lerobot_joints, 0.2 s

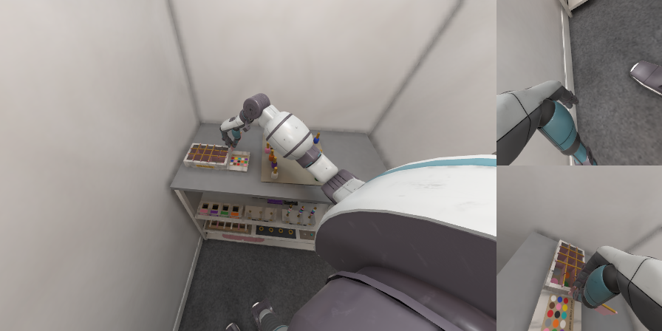R joints 33 38 -13 103 53 -79 -14, 681 -301 990, 2 -2 -100, 82 57 1, 0, tips 22 48 153, 30 68 155, 6 69 155. L joints -10 11 -4 49 1 -23 -5, 78 366 272, -48 25 -84, -85 9 51, 119, tips 22 14 152, 30 -130 154, 6 -130 154. Torso joints 562. Base. Head -32 49. Camera 103 -41 1540, 56 -35 -75, -52 -85 0
{"right_j1.pos": 33.2, "right_j2.pos": 37.9, "right_j3.pos": -13.2, "right_j4.pos": 102.9, "right_j5.pos": 53.0, "right_j6.pos": -79.0, "right_j7.pos": -14.1, "right_grip.pos": 0, "right_thumb_x.pos": 21.6, "right_thumb_y.pos": 48.1, "right_thumb_z.pos": 153.2, "right_index_x.pos": 30.2, "right_index_y.pos": 68.1, "right_index_z.pos": 154.6, "right_middle_x.pos": 5.9, "right_middle_y.pos": 69.0, "right_middle_z.pos": 154.5, "left_j1.pos": -10.3, "left_j2.pos": 11.1, "left_j3.pos": -3.6, "left_j4.pos": 49.4, "left_j5.pos": 0.5, "left_j6.pos": -23.3, "left_j7.pos": -5.4, "left_grip.pos": 100, "left_thumb_x.pos": 21.5, "left_thumb_y.pos": 13.6, "left_thumb_z.pos": 151.9, "left_index_x.pos": 29.9, "left_index_y.pos": -129.7, "left_index_z.pos": 153.6, "left_middle_x.pos": 5.8, "left_middle_y.pos": -130.2, "left_middle_z.pos": 154.5, "t1.pos": 562.3, "forward.pos": 0.0, "left.pos": 0.0, "turn_left.pos": 0.0, "pan.pos": -31.5, "tilt.pos": 48.6}

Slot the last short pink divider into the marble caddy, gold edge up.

{"right_j1.pos": 36.5, "right_j2.pos": 34.7, "right_j3.pos": -17.6, "right_j4.pos": 100.0, "right_j5.pos": 55.6, "right_j6.pos": -79.5, "right_j7.pos": -21.1, "right_grip.pos": 0, "right_thumb_x.pos": 22.1, "right_thumb_y.pos": 55.3, "right_thumb_z.pos": 151.1, "right_index_x.pos": 29.8, "right_index_y.pos": 63.6, "right_index_z.pos": 153.6, "right_middle_x.pos": 6.0, "right_middle_y.pos": 66.2, "right_middle_z.pos": 153.3, "left_j1.pos": -10.3, "left_j2.pos": 11.1, "left_j3.pos": -3.7, "left_j4.pos": 49.3, "left_j5.pos": 0.6, "left_j6.pos": -23.2, "left_j7.pos": -5.4, "left_grip.pos": 100, "left_thumb_x.pos": 21.5, "left_thumb_y.pos": 13.6, "left_thumb_z.pos": 151.9, "left_index_x.pos": 29.9, "left_index_y.pos": -129.6, "left_index_z.pos": 153.6, "left_middle_x.pos": 5.8, "left_middle_y.pos": -130.1, "left_middle_z.pos": 154.5, "t1.pos": 562.6, "forward.pos": -0.1, "left.pos": -0.1, "turn_left.pos": 0.0, "pan.pos": -31.5, "tilt.pos": 48.6}
